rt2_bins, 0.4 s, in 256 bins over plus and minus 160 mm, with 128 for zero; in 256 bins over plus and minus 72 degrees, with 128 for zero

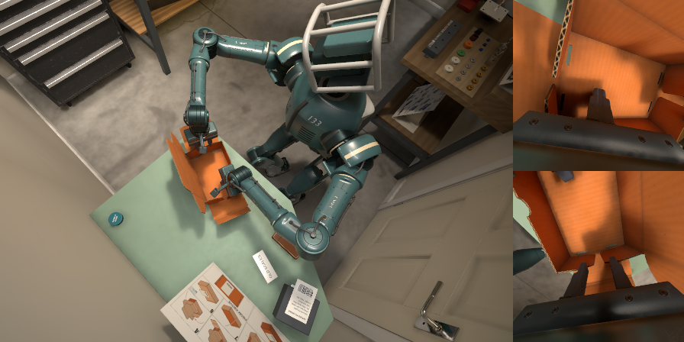R 457 -110 80, 3 0 -100, 100 -2 3, 40. L 441 47 16, 22 -30 -93, -2 -95 30, 0. Base. Camera 517 336 981, -22 -27 -94, -90 43 8

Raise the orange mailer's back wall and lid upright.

0 127 128 123 128 128 128 196 128 128 128 128 128 128 254 128 128 128
